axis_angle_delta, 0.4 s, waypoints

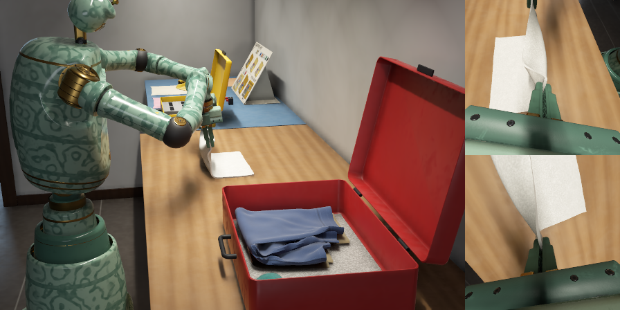R 494 -93 124, 15 -1 -99, 98 -16 15, 3. L 504 146 127, -12 -69 -72, -94 31 -15, 3. Base. Camera 165 -2096 731, 19 93 -30, 98 -20 -2

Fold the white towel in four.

right position: 2.5 0.2 -1.1; rotation: 0.10 -0.77 -0.63 1.4; gripper: 0.0
left position: 2.6 0.2 -1.2; rotation: -0.80 -0.04 0.59 1.5; gripper: 0.0
